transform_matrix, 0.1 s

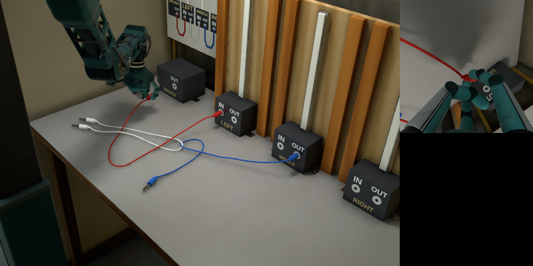R 465 291 882, 44 20 -87, 80 35 49, 22, tips 0 30 106, 12 7 153, -12 7 153. Base. Camera -310 -824 1638, 56 61 -56, 74 -67 1
matrix: -0.404 0.800 0.443 0.465 0.915 0.352 0.198 0.291 0.002 0.485 -0.874 0.882; gripper: 0.022; thumb: 0.000 0.030 0.106; index: 0.012 0.007 0.153; middle: -0.012 0.007 0.153
base: 0.000 0.000 0.000

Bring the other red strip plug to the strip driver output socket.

matrix: -0.400 0.802 0.444 0.468 0.917 0.349 0.196 0.292 0.002 0.486 -0.874 0.882; gripper: 0.007; index: -0.004 -0.002 0.144; middle: 0.003 -0.002 0.144
